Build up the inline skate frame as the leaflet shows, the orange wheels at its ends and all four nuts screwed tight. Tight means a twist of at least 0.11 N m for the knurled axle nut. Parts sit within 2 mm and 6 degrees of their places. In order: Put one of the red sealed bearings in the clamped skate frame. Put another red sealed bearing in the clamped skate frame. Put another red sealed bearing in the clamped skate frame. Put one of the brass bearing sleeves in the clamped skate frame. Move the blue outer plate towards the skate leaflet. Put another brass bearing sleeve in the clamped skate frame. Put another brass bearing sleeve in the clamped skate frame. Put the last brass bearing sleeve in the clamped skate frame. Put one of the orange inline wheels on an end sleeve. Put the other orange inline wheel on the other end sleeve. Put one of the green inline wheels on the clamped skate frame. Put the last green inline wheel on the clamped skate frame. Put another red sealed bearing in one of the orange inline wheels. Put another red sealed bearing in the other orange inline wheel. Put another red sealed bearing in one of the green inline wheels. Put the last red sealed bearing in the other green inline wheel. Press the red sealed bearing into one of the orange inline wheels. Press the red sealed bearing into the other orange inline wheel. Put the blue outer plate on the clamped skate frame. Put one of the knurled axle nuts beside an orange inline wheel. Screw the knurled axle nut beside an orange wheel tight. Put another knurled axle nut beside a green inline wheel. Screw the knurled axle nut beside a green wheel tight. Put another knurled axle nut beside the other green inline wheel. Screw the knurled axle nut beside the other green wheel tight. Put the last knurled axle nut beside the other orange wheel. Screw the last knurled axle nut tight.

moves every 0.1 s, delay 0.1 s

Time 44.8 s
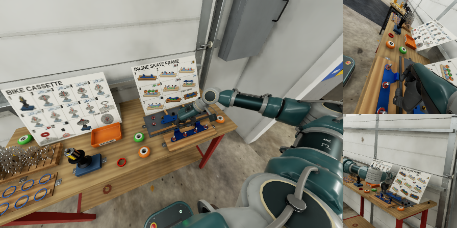C548 R518627340501600500400501503010t518529607i517564608m506544574r490541565l478539559e605563295 E477548

R497499528500533500500r500499501
R496499530501533500500
R497499530501532500500e492501510
R497499530501532500500e490500513
R497499531501533500500
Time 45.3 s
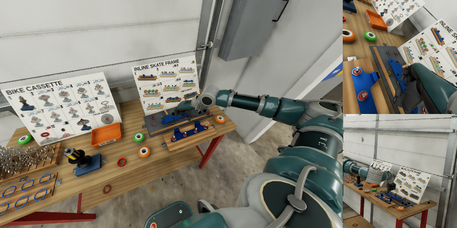C548 R517628356501600500422501563010t518529607i517564608m506544574r490540566l479539559e602564299 E477548

R497500531501533499500
R497499530501533499500
R497500527501533499500
R498501524501534500500
R498505521500534500500
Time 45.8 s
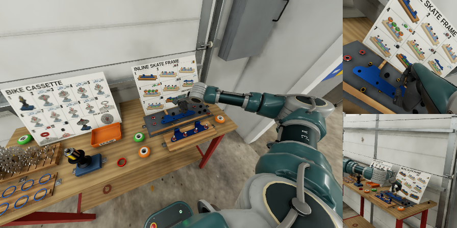C549 R516627371501600500465500594010t518529607i517564608m506544574r490540566l479539559e595566306 E477548

R498512518500533499500
R498518514500531499500
R499523510501528499500
R499521506501522499500e477511512
R499515503500514499500
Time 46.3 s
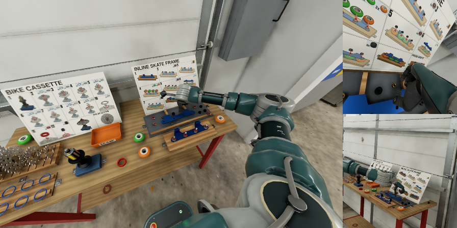C549 R516634380501600500521500598010t518529607i517564608m506544574r490540566l479539559e582573316 E477548

R500508500
R500504498500502500500
R500500499
hold
hold
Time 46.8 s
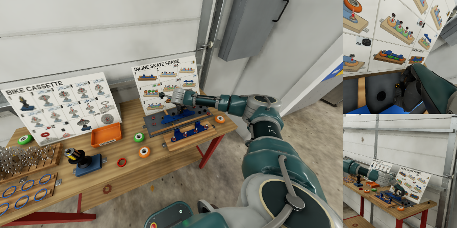C549 R516639381501600500533500594010t518529607i517564608m506544574r490540566l479539559e578575317 E477548

hold
hold
hold
R500498499
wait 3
R500503499
R500506500
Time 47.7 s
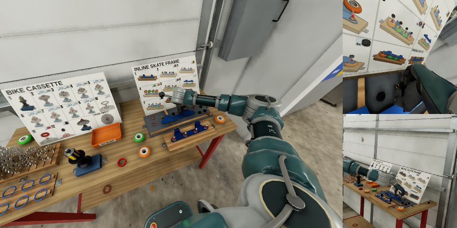C549 R516639381501600500533500594010t518529607i517564608m506544574r490540566l479539559e578575317 E477548

R499508499
R499507499
R499506498
R500504498
R500502498
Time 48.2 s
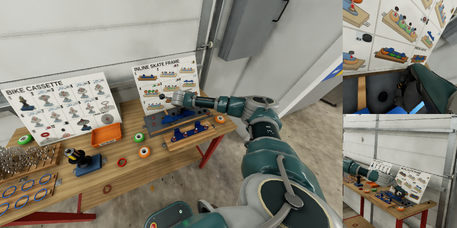C549 R516643382502600500533500594010t518529607i517564608m506544574r490540566l479539559e577577317 E477548

hold
R499499499
hold
Rt500503500i500497500
Rt500505500i501495500
Ri501495500
Rt500503500i501494500
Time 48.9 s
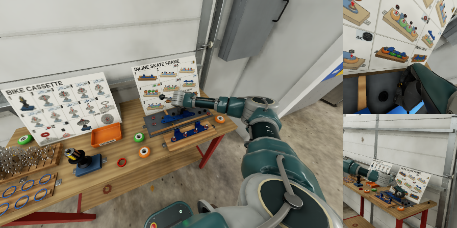C549 R516643382502600500533500594004t518533607i518560608m506544574r490540566l479539559e577577317 E477548

Ri500495500
Rt500498499i500499499
Rt500500498i500498498m500500499r500500499l500500499
Rt501502498i501497498m500500497r500500497l501500497
hold
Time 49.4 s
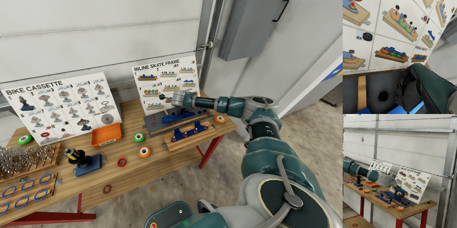C549 R516643382501600500533500594002t518533606i519557608m506544572r490540565l479539558e577577317 E477548

Rt500504499i500497499m500500497r500500497l501501497
R500498499i500496498m500500497r500500497
R500494499m500500497l500500498
R501487497500499499500m500500497r500500497l500500498
R505476492500497499500
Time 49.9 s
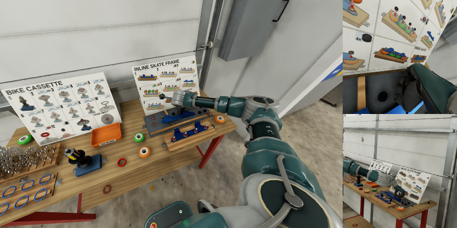C549 R516642382502600500533500594001t518534606i518557608m506544568r490540561l479540555e577577317 E477548

R512467485500494500500m500500497r500501498l500501498
R522466476500489500500
R531471466500485500500
R538482459500481500500i501495498m500501499r500501499
R542492454499479500500
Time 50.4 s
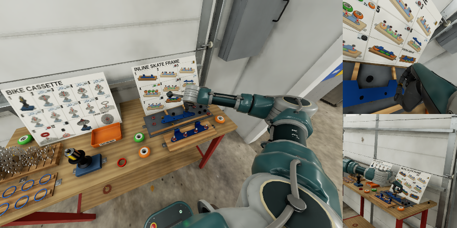C549 R529627368502600501512499599001t518534606i518557608m507544565r490541558l478541553e597567304 E477548

R543498453499478500500
R541500454499478500500
R535502461500482500500
R527505469500486501500
R517508481499491501500e512490471
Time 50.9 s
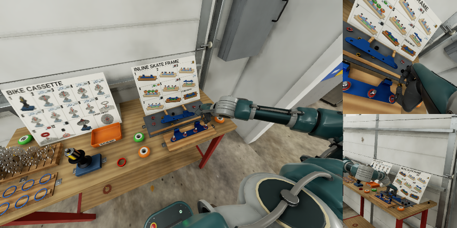C548 R546627349502600501480499598002t518534606i519557608m507545564r490542558l478541552e614557280 E477548

R509508490499495500500
R503505496
hold
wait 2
R499501500
R499502500
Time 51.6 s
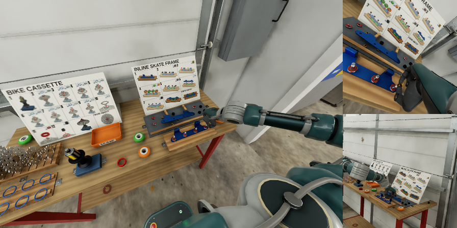C548 R550629345502600500473500596002t518534606i519557608m507545564r490542558l478541552e617554272 E477548

R499503499
R499503499
R499504499
R499506499
R499508499
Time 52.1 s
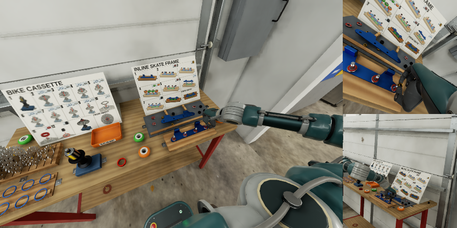C548 R550631345502600500473500596002t518534606i519557608m507545564r490542558l478541552e616554273 E477548

R499510499
R500510499
R500510499
R500507499
R499504499
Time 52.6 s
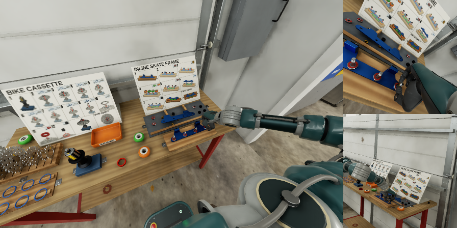C548 R550636345502600500473500596002t518534606i519557608m507545564r490542558l478541552e616555275 E477548

hold
hold
R500500499
hold
Rt500502499i500497498
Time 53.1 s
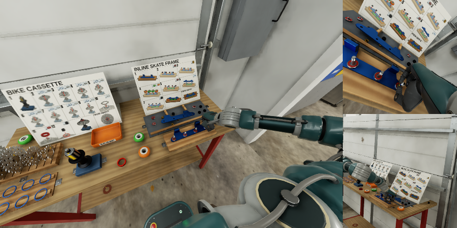C548 R550637345502600500473500596002t518534606i519557608m507545564r490542558l478541552e616555275 E477548

Rt500501500i500499500
Rt500499500i500501500
Rt500498500i500501500
Rt500498500i500502500
Rt500497500i500502500
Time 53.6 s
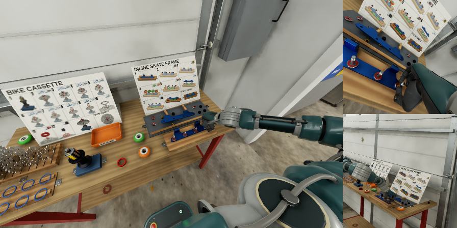C548 R550637345502600500473500596004t518532606i518558608m507545564r490542558l478541552e616555275 E477548

Rt500495500i500506499m500500502r500500501l500500501
Rt500497500i499506500m500499505r500498503l500499504
Rt499500500i499504500m500500506r500497504l500499503
Rt500501500m500500506r500499505l500500503
R499499499t500501500m500499505l500500502
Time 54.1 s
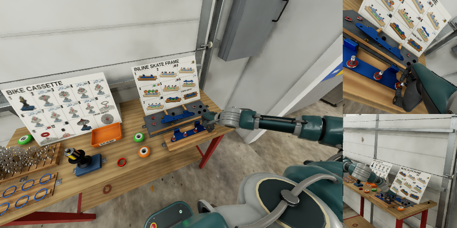C548 R550637345502600500473500596010t517529606i517565608m507544570r490539562l478540556e616555275 E477548

R499496499r500501503
R499491499m500500502l500500502
R499483499r500500502
R499476499
R499473499l501499501
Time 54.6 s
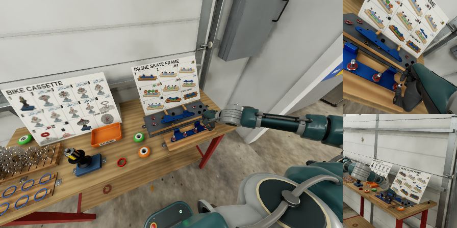C548 R550631345502600500473500596010t517529606i517565608m507544574r490540566l478540559e616554273 E477548

R500473499
R500480499
R499487499
R499494499
hold
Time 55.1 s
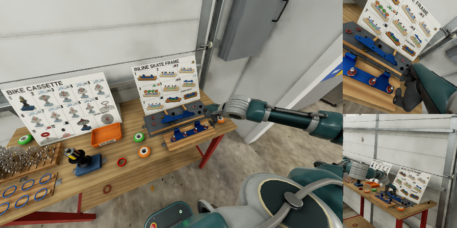C548 R550622345502600500473500596010t517529606i517565608m507544574r490540566l479539559e617553270 E477548

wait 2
Rt500497504i500504506m499500504
Rt501487514i500516515m499504522
Rt501475517i502530516m498526543
Rt499467512i503531509m499551544
Rt499472503i506522501m501555526
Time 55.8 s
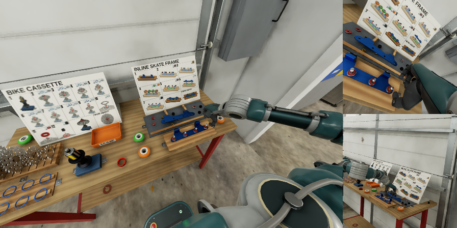C548 R550622345502600500473500596049t518510623i518590626m504557610r490540566l479539559e617553270 E477548

Rt497484498i505510498m503537506
Rm502516499
hold
Rm500502500
hold
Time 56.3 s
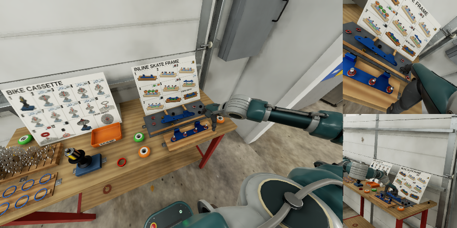C548 R550622345502600500473500596096t515488623i524606624m507606625r490540566l479539559e617553270 E477548

hold
R499494499t500510502i500492501m500496500
R498489499t500516502i500487501m500490500
R495489501500499501500t500516501i500486501m500488500
R492493503t500512500i500488500m500488500
R487496506500499501500t500511500i500488500m500488500
